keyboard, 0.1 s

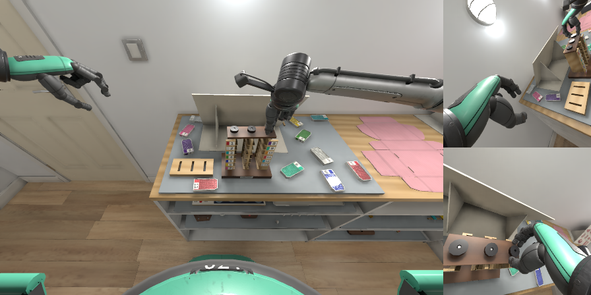R 156 309 375, -1 100 0, 42 1 91, 29, tips 15 25 124, 24 68 125, 6 70 125, -10 43 56, -22 42 51. L -341 204 366, 22 94 26, -61 34 -71, 42, tips 15 -18 125, 24 -76 126, 6 -76 125, -10 -40 66, -21 -39 60. Base. Head 0 45. Camera 540, 0 74 68, 100 0 0

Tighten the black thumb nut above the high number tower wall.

R> z3 thumb 0 -1 0 ring 0 -1 1 little 1 -1 0
